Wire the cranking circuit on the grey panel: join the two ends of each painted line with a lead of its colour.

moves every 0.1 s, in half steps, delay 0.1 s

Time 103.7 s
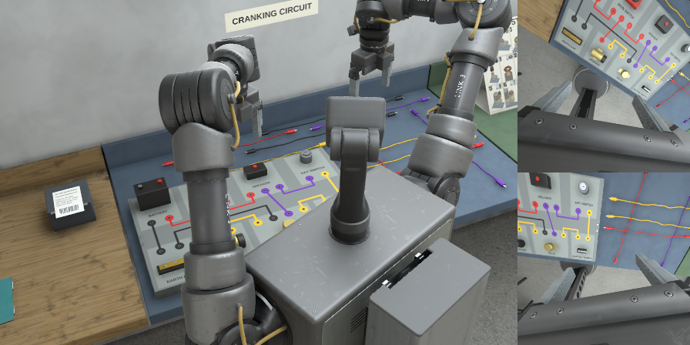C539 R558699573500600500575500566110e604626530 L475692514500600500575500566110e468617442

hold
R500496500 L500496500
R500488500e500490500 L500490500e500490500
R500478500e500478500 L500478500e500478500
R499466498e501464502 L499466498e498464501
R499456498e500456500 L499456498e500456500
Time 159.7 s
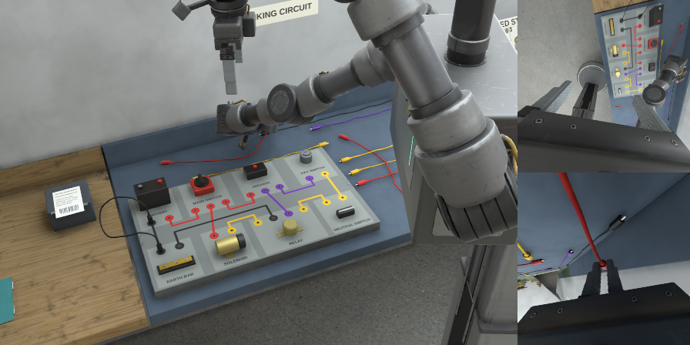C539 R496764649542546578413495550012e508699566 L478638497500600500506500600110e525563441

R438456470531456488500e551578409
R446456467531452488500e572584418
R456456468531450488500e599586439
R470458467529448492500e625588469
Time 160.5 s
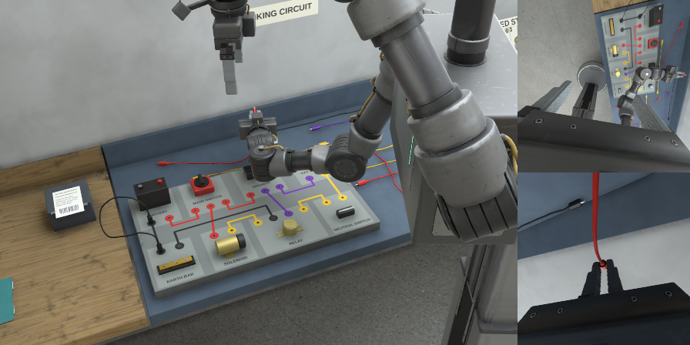C539 R481750636487512598401498487012e543729547 L478638497500600500506500600110e525563441

R549480461508444497500
R560480461508442497500
R572482460505444497500
R579484460503444498500
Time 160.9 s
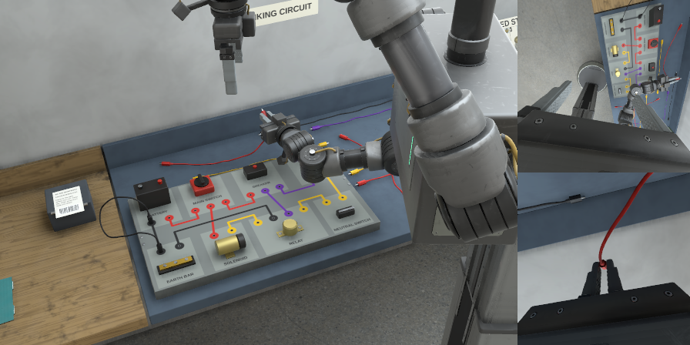C539 R492747626449509586414502449012e588732559 L478638497500600500506500600110e525563441

R583486462502444499500
R581488463502444499500
R570490468501452497500
R555492477501464497500
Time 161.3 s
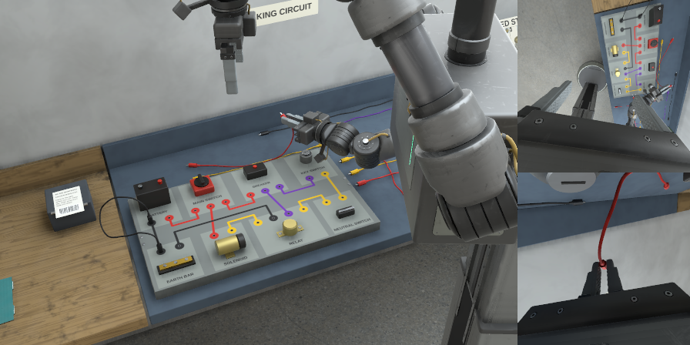C539 R506745619425510566434503425012e613721571 L479638497500600500506500600110e525563441

R531494486500478500500
R514496493500488500500
hold
R501498502
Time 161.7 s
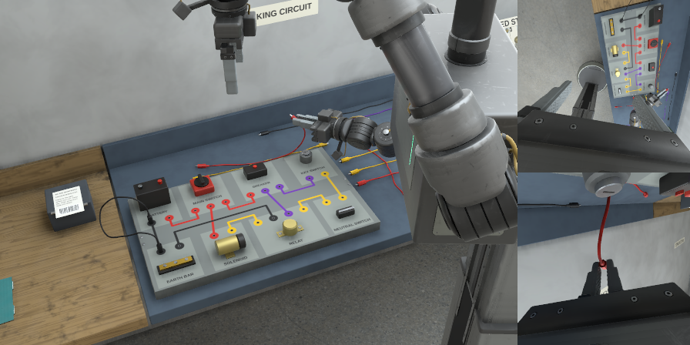C539 R512744616417511554445503416012e625710579 L478638497500600500506500600110e525563441

hold
hold
R482496491493500505500
R459494480487500509500
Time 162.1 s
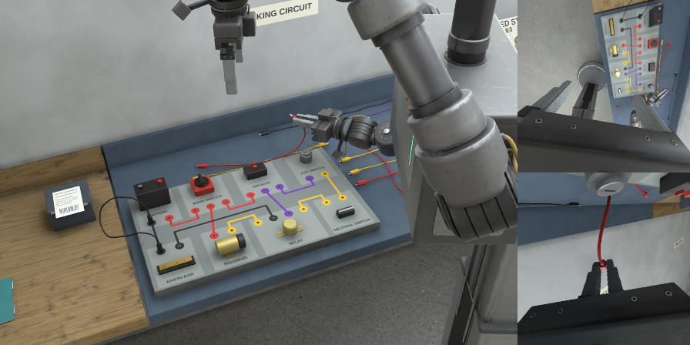C539 R512744617417511554446503416012e625709579 L479638497500600500506500600110e525563441

R432490465470494516500
R413488456453488520500
R408486452440480519500
R412488454435476516500
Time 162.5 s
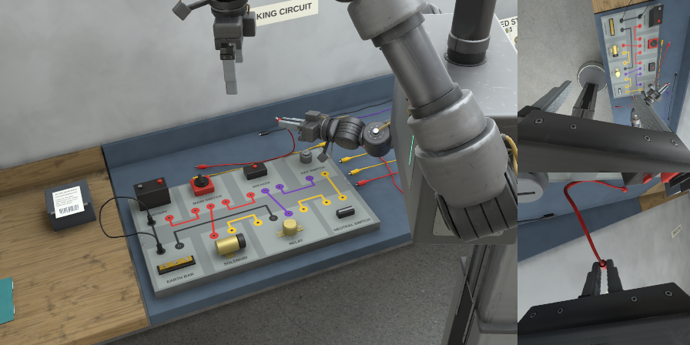C539 R496742609412514546452473416012e617714581 L478638497500600500506500600110e525563441

R423490459434474510500
R429492461432474503500
R435494462434474500500
R438496463435476494500
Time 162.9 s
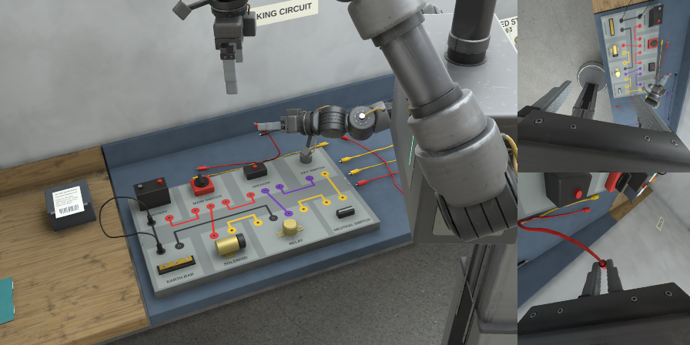C539 R484741602406523525466440427012e611710590 L479638497500600500506500600110e525563441

R438496463435480491500
R441496463435484487500
R439498462434488482500
R438498460434492478500
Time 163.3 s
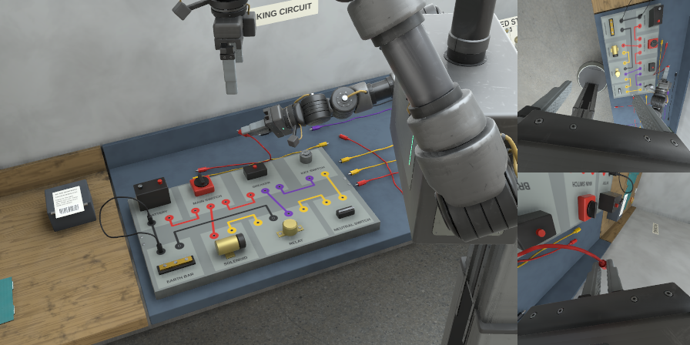C539 R472740595406534501469417454012e600704602 L478638497500600500506500600110e525563441

R437498458435498472500
R436500457434504468500
R435500455434512465500
R435504452438520463500
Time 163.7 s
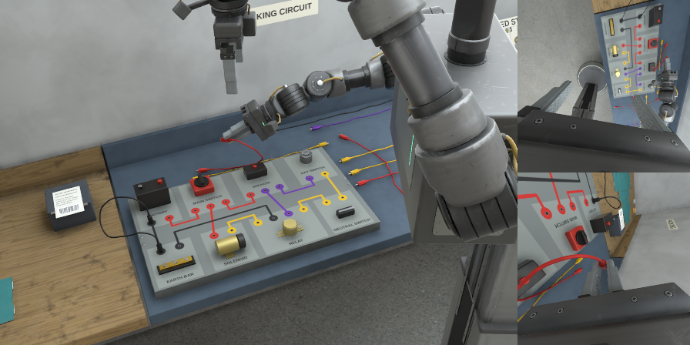C539 R460740587413547483454412492013e584702608 L479638497500600500506500600110e525563441

R436506450442528462500
R435506448443534459500
R435508445445542460500
R437510444448550460500
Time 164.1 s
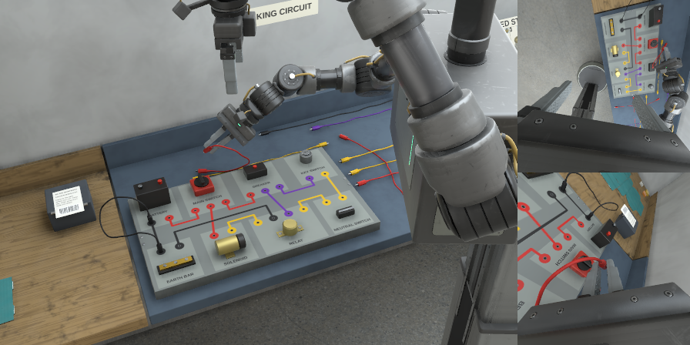C539 R447741578423559477437431534013e565705605 L478638497500600500506500600110e525563441

R437514441451556464500
R436516440453562464500
R436520435457566469500
R437522430457570474500
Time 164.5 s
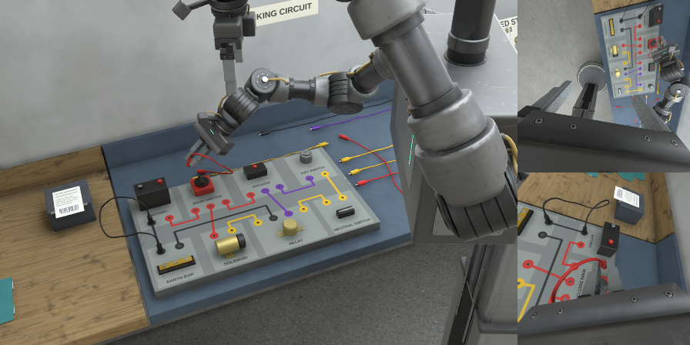C539 R435744567431571484445464575013e545710593 L478638497500600500506500600110e525563441

R440534425461570483500
R443542425465570488500
R456564433471562493500
R471576447476550497500
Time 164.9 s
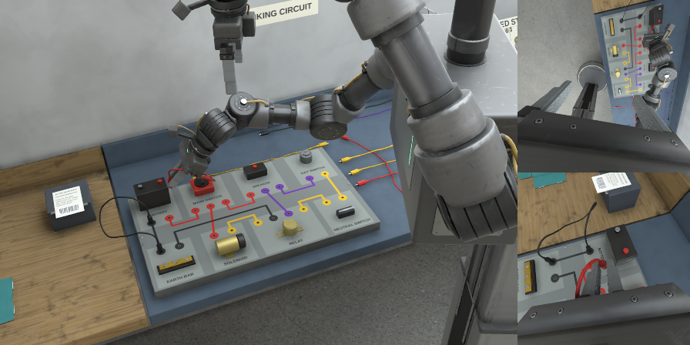C539 R423751553435576495482491598013e532715574 L478638497500600500506500600110e525563441

R487580467486530500500
R496564488494514502500
R502542499
R501522502
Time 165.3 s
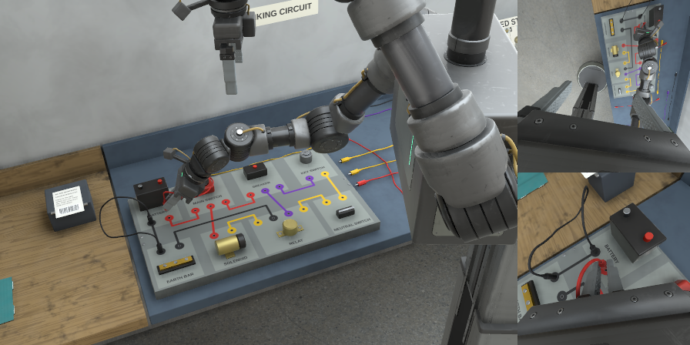C539 R420764547436577501500500600013e530719564 L478638497500600500506500600110e525563441

hold
hold
hold
R504506499
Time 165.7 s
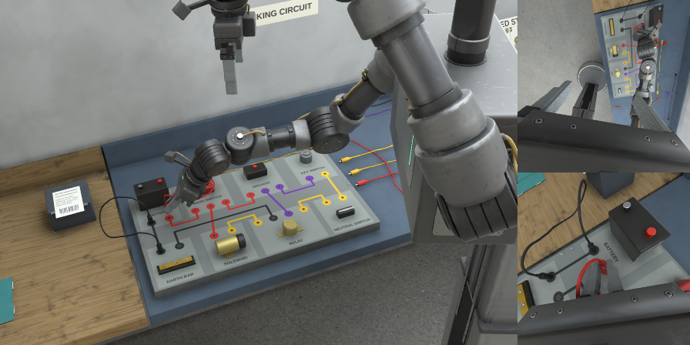C539 R420766547435576501500499600013e530719564 L478638497500600500506500600110e525563441

R508514497
R508518497
R503516498
R501514497
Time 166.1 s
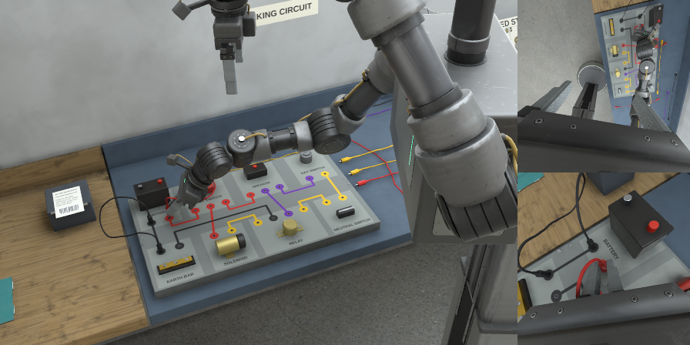C539 R421769547435576501500499600013e531719564 L478638497500600500506500600110e525563441

R499514498
hold
hold
hold
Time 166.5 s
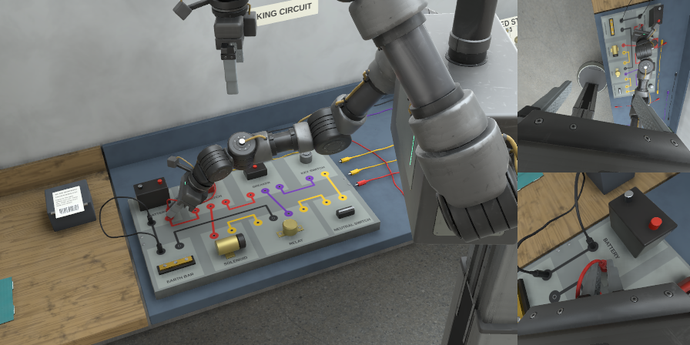C539 R421770547435576501500499600013e531719564 L479638497500600500506500600110e525563441

hold
R500516500
R500522500
R500528500
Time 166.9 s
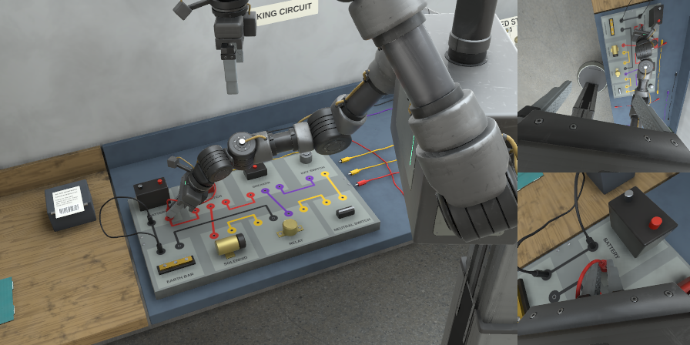C539 R421770547434575501500499600013e531720564 L479638497500600500506500600110e525563441

R500530500
R500530500
hold
hold
